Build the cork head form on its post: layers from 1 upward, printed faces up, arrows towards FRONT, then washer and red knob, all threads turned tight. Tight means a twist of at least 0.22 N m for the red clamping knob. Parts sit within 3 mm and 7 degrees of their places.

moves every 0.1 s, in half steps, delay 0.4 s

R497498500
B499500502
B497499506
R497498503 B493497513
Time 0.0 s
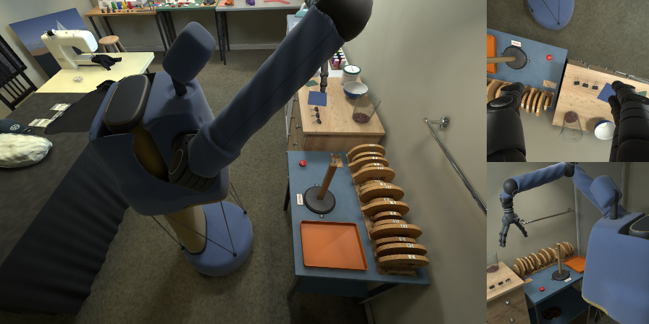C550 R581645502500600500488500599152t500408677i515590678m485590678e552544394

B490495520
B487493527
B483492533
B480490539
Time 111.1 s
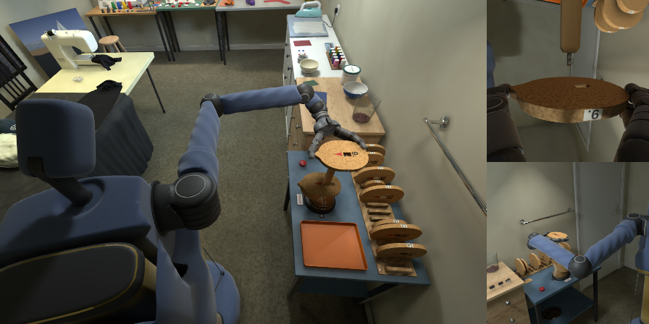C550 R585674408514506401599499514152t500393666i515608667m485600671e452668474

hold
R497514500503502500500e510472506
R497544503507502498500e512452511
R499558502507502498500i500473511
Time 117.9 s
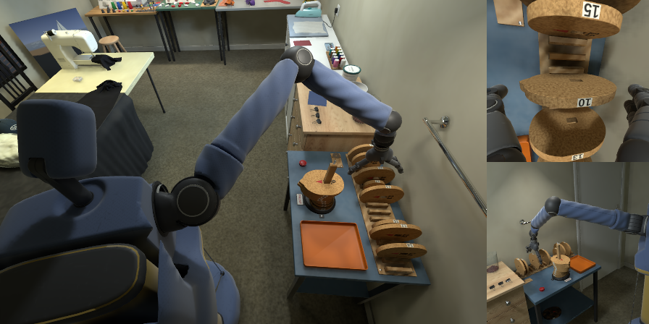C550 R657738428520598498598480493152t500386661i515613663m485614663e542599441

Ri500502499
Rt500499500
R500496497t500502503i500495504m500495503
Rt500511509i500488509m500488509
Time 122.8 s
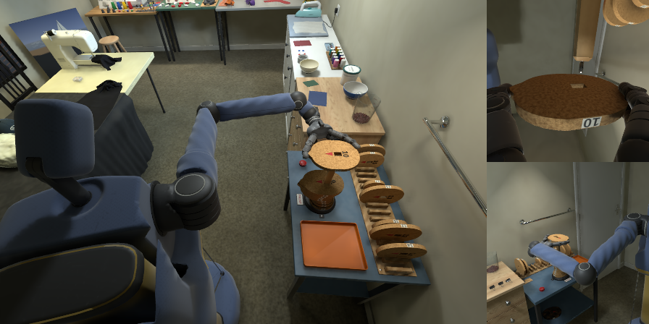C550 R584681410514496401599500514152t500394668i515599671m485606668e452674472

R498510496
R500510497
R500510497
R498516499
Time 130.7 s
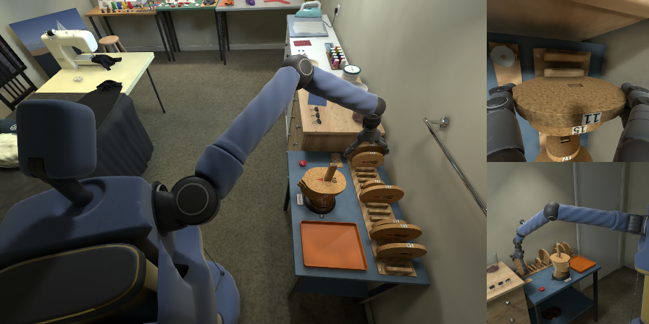C550 R660741466522597498597478493152t500398671i515603670m485601671e542605443

R442368502e443422501
R439366497493500499500e435428504
R435370486483500498500e423444515
R434378472467500495500e405474536
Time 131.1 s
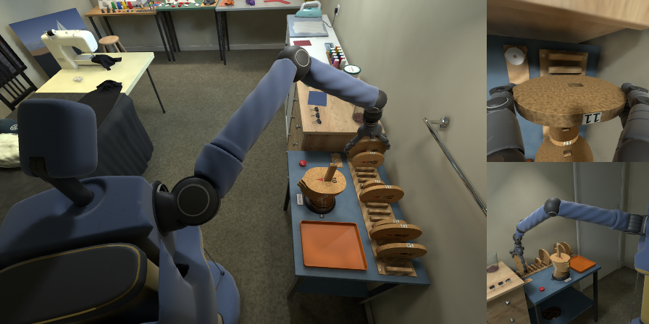C550 R655726467523597499597477494152t500399671i515603670m485600672e533590444

R433392452448498492500e391516561
R432406438435496489500e382554577
R433412433430494489500
R433420431429494490500i500481509m500489505
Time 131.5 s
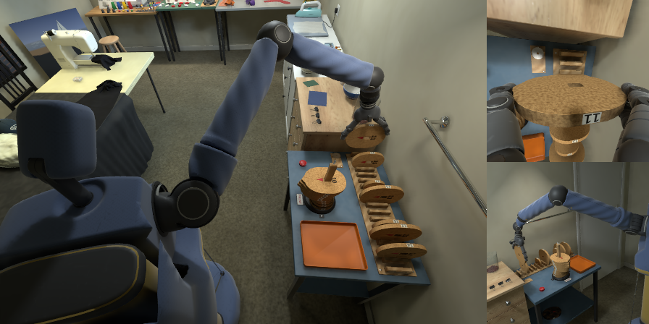C550 R642699465524597492597475495152t500399671i515603670m485599672e513575448

R432432429432494493500e395614568
R432448429435496499500e409624558
R429462430438500501500e425636549
R427476431441502504500
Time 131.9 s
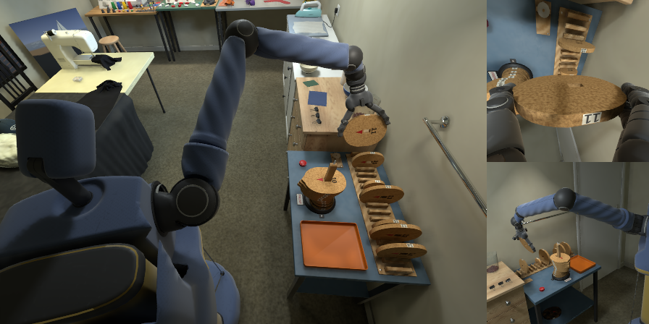C550 R629680451533582454594468512152t500399671i515603670m485599672e485588463

R423488433444506507500i500479508m500490504
R419502432444512509500
R414512428444516509500
R411524425445520508500e462666501
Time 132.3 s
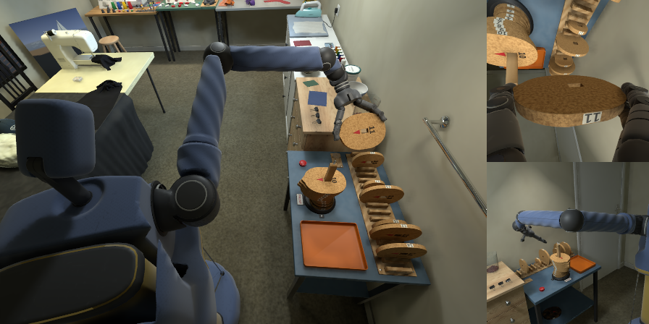C550 R615670436536555425593475527152t500399671i515603670m485599672e465613473

R412530428448522508500e467656492
R430528444459520504500
R452518461472514502500
R474508478486508501500i500479509m500492504
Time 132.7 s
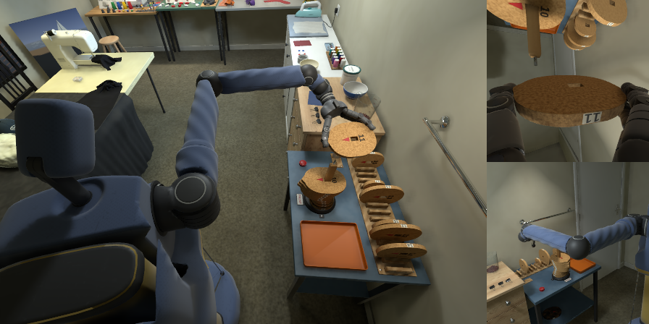C550 R598670421528525407596491527152t500399671i515603670m485599672e453646476

R492502491494504500500
hold
hold
hold
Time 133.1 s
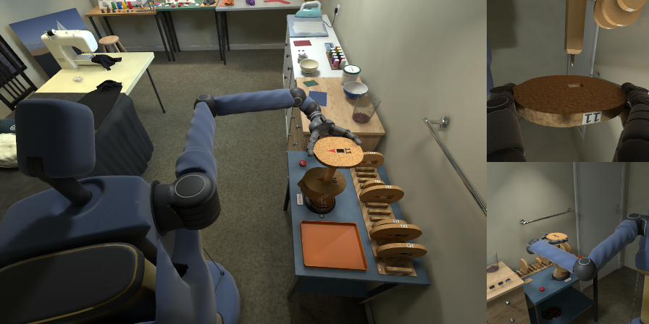C550 R585675411517501401599500517152t500399671i515603670m485599672e448666474

R497502497
R496526499500502500500i500477509
R496554502503502500500
R499560502
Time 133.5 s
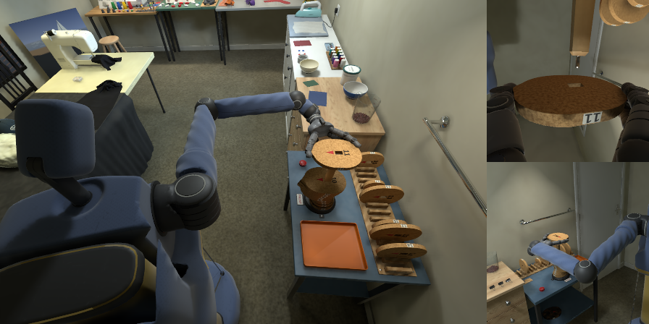C550 R585675411516500401599500516152t500399671i515604670m485599672e449666474

R498548499
R498532496
R498518496
R498510496
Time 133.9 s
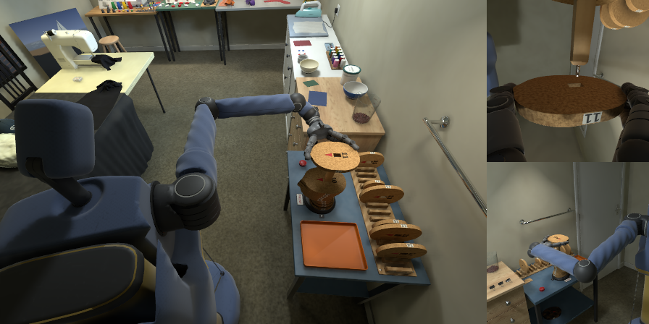C550 R584683411515501401599500515152t500399671i515603670m485599672e450664474

R497508497
R498508499i500476509m500493503
R498512499
R498524499i500477509
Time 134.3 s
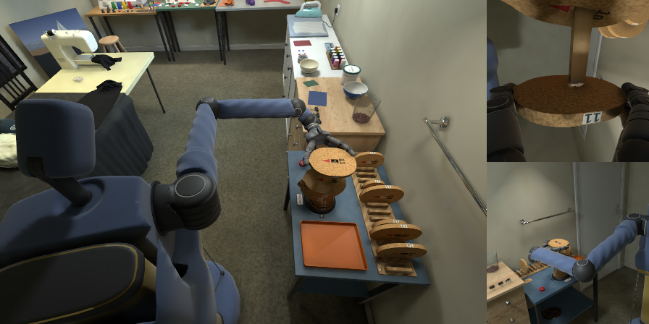C550 R584690411515501401599500515152t500399671i515603670m485599672e451665474

R498538499
R498550499e520494504
R498558499
R498560499
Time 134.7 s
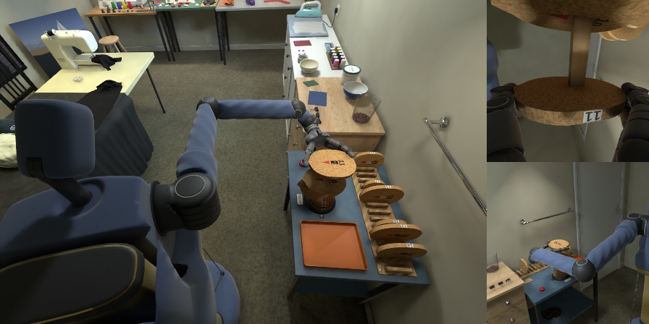C550 R585692411515501401599500515152t500400671i515603670m485599672e452665474

R498558499
R498550499
R498540499
R498522499
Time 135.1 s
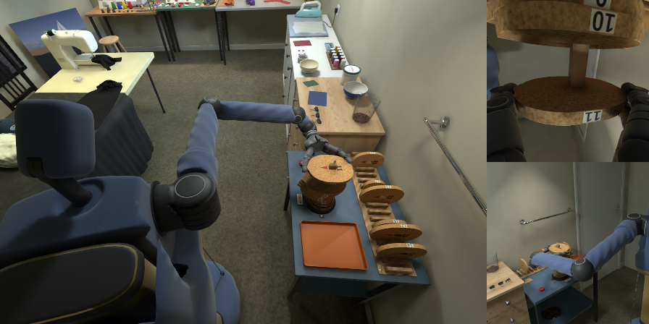C550 R585704411515501401599500515152t500400671i515603670m485599672e455666474

hold
hold
Rt500519508i500476510m500494503
Rt500514506i500482508m500495502
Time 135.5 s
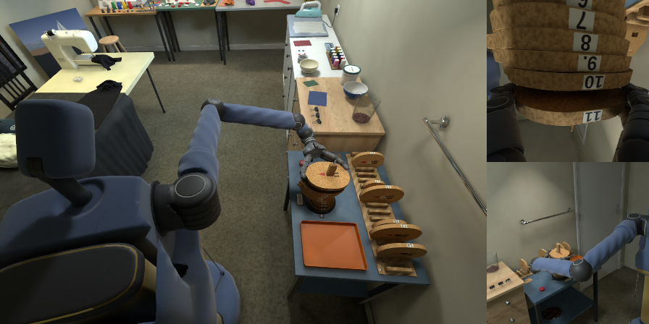C550 R585714411515501401599500515152t500400671i515603670m485599672e457667474

R497496500t500505502i500494503m500498501
R499496502t500499499i500501499m500501499
R497496503t500498498i500502498m500502498
R497496503t500497498i500503498m500504497
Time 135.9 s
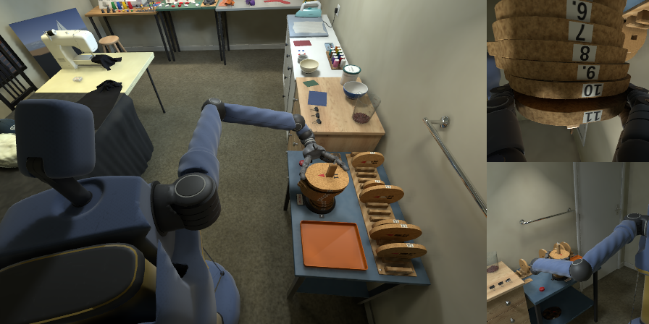C550 R585715411515501401599500515152t500399671i515603670m485599672e457667474

R496498505t500496497i500503497m500506496
R499498504t500491494i500506495m500510493
R498496506i500505496m500508495
R498494509t500494496i500502498
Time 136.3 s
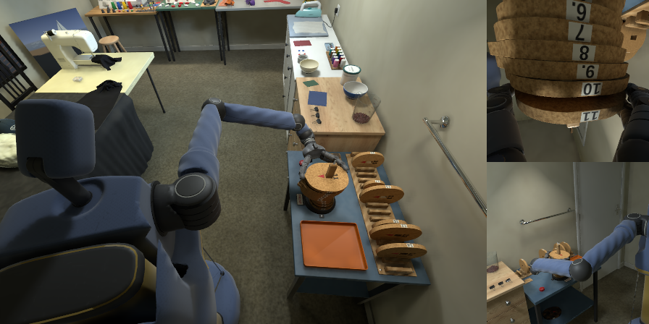C550 R584715412515501401599500515152t500397669i515607668m485601671e457666474

R495480517503500500500
R497464524506500500500t500499499m500501499
R508442536514500499500
R526432544523502499500
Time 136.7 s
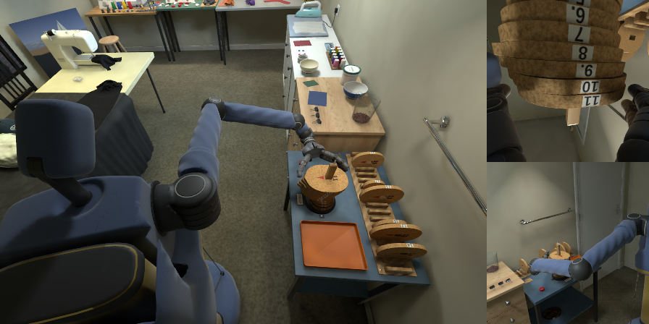C550 R584715414515501401599500515152t500389664i515612664m485610665e457665474

R566442537537502498500e583362506
R605460523548500497500e614352494
R628474506555502495500
R633482491559502496500
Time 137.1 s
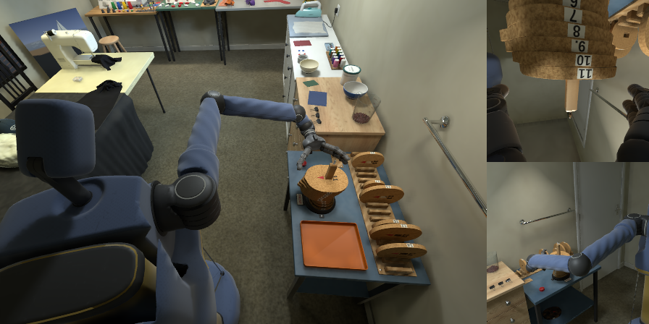C550 R586705422515510402599498515152t500388663i515611664m485611664e460652476

R627488465562502496500
R615494439564504497500e640370434
R599500411562506502500
R585508388560506505500
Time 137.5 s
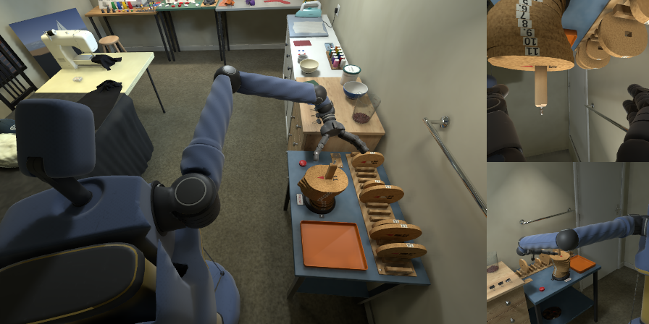C550 R611700425514545412599491511152t500388663i515611664m485611664e485621472

R568516376555506503500e630414406
R557520372551504502500e625424400
R547522368548502500500
R538528366545500497500
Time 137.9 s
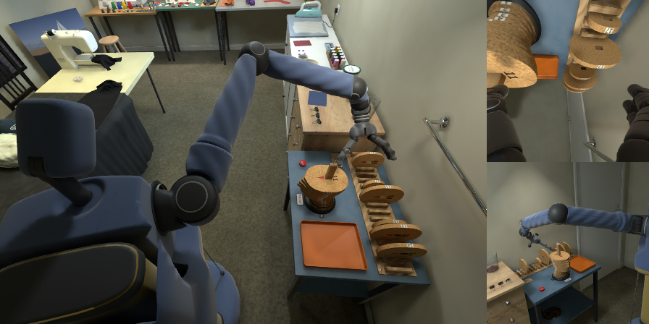C550 R632701410509578438599490501152t500388663i515611664m485611664e512595458

R531534368542500494500e607474399
R524536369539498492500e604482397
R516538376533498489500e593494406
R510536389527498487500e583506418
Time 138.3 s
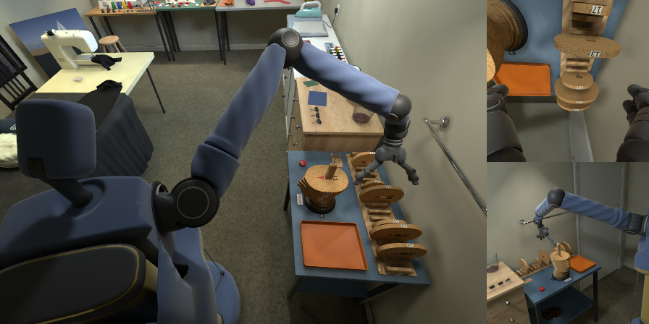C550 R644707385506595468600492496152t500388663i515611664m485611664e536581438

R504528416521500489500
R502518443515500492500
R499508470
hold
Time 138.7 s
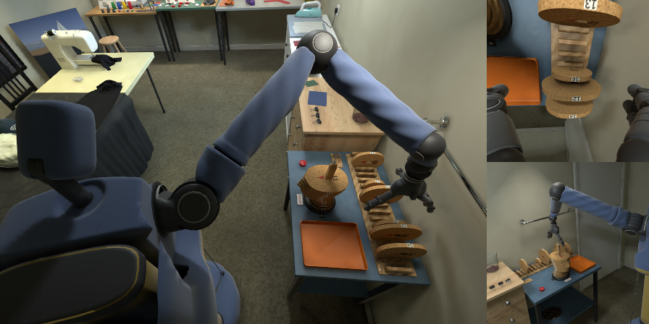C550 R649715360513599492599487495152t500388663i515611664m485611664e554578419

hold
hold
hold
hold
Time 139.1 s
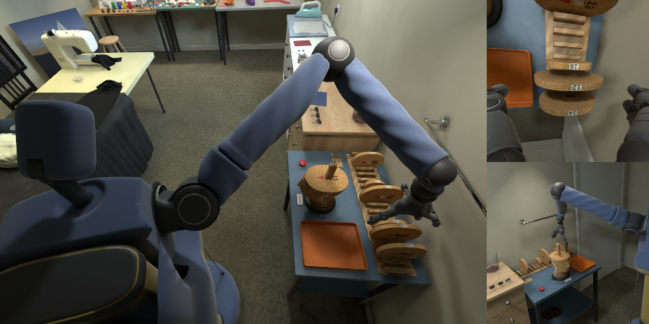C550 R649718353516599499599484494152t500388663i515611664m485611664e560579413

R501496496
hold
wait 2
R503524497t500502501i500499500
R507554498t500505503i500497502m500497502
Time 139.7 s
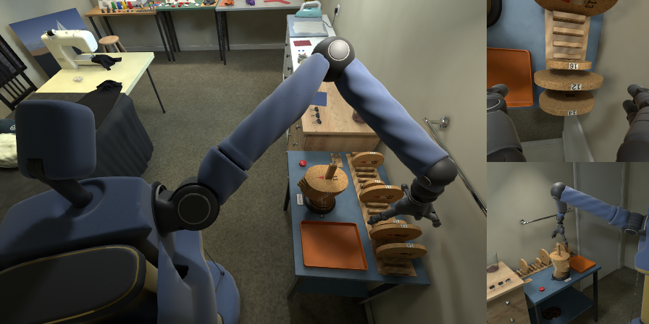C550 R650718352516599499599484494152t500388663i515611664m485611664e560579413

R511576496t500502501i500499500m500499500e538546480
R511580496501500498500t500504503i500497502m500497502e540544476
R508564497t500506504i500495503m500495503
R504542495t500508505i500494504m500494504
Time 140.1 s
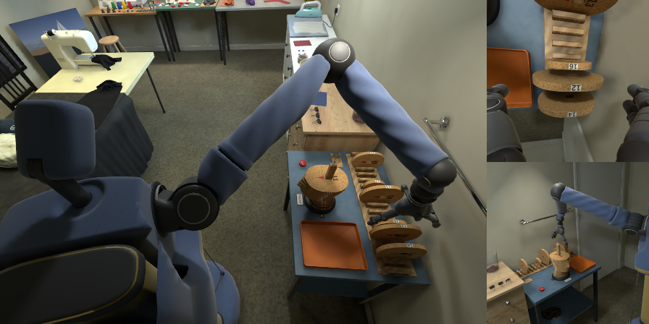C550 R651724352516599499599484494152t500390664i515610664m485610664e562583412

R501520498t500496497i500503499m500502499
hold
Rt500492495i500505497
hold
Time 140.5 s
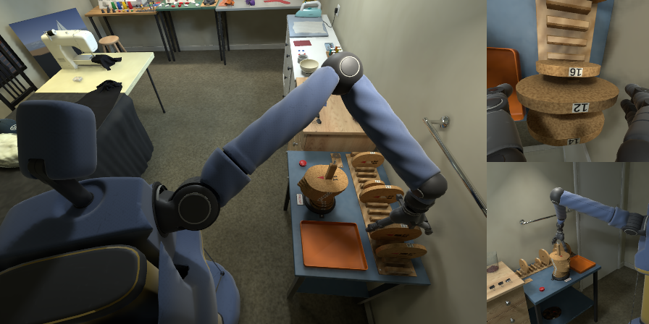C550 R653738352516599499598484494152t500396668i515605667m485606667e568589409

hold
hold
hold
hold
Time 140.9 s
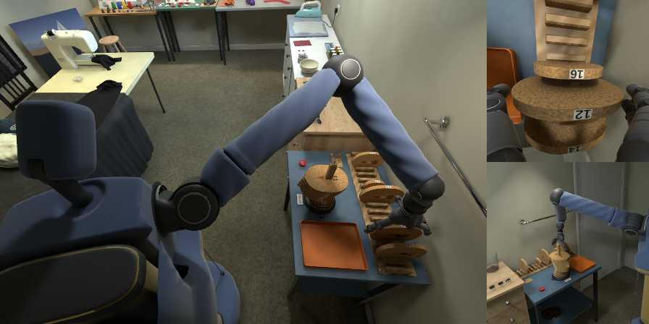C550 R653739352517599499598483494152t500389663i515610665m485609665e568590409

Rt500502502i500498502m500499501
Rt500511508i500490508m500491508
Rt500512509i500489509m500489509
Rt500512509i500488509m500488509
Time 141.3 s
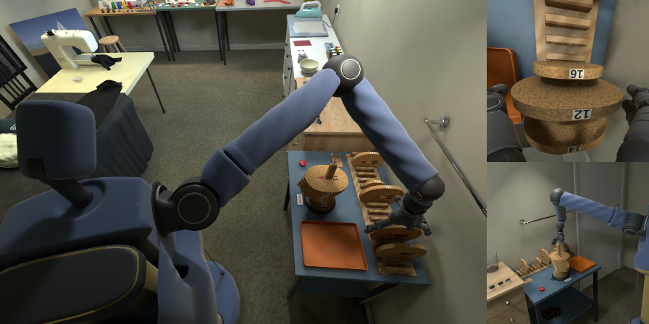C550 R653739352517599499598483494152t500388663i515610665m485609665e568590409

Rt500501500i500498501m500497501
Rt500506502i500495501m500494502
Rt500514506i500489504m500488505
Rt500520509i500485506m500484507
